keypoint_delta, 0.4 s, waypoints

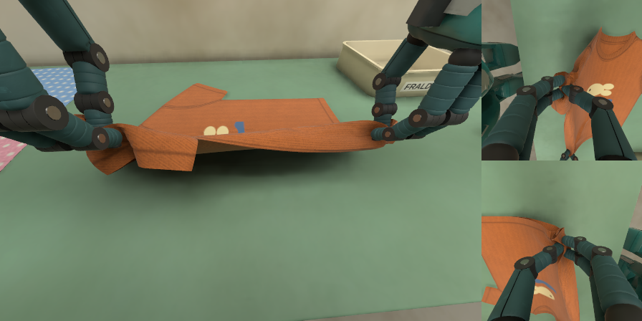R 184 135 179, 0 100 0, 8 0 -100, 0, tips 0 -5 146, 12 8 146, -12 9 147. L -118 88 110, 0 100 0, -7 0 100, 0, tips 0 8 145, 12 -3 147, -12 -3 146. Base. Head 0 49. Camera 235, 0 75 66, 100 0 0

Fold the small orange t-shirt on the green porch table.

R499474488500500500500500500t500526483i500480490m500479490 L500469497499500504500500495t500476485i500520489m500518490 B500500500
